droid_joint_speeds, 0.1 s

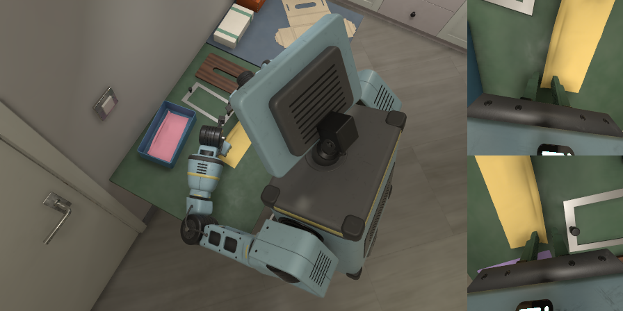R joints 54 47 -48 117 -117 90 -33, 409 -211 34, 2 20 -98, 100 -8 0, 26. L joints 70 8 -67 94 -127 93 -21, 420 -53 36, -1 -21 -98, -100 7 -1, 25. Torso joints 453. Base. Camera 158 395 1302, 15 -33 -93, -88 -47 3

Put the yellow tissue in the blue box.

[-0.05, 0.00, -0.02, 0.02, -0.06, -0.04, 0.05, 0.76, -0.02, 0.00, -0.03, -0.03, -0.01, -0.04, -0.05, 0.77, 0.000, 0.000, 0.000, 0.00]
